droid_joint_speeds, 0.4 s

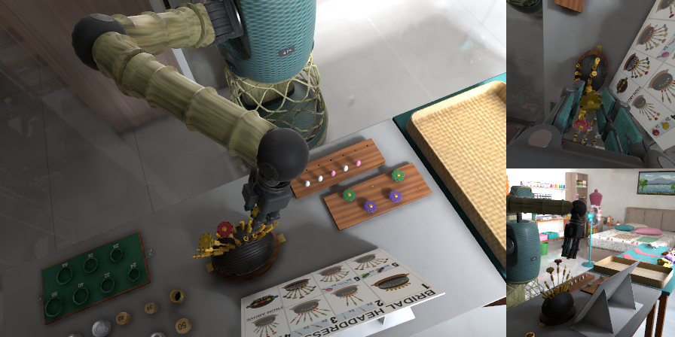R joints 138 34 50 83 -65 -98 -57, 800 -311 300, 0 -29 -96, 100 0 0, 33. Torso joints 430. Base. Camera 1040 -317 1001, -44 4 -90, 35 93 -13

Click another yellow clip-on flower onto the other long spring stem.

[0.00, 0.08, -0.06, 0.10, -0.08, 0.11, 0.00, 1.00, 0.000, 0.000, 0.000, 0.000]
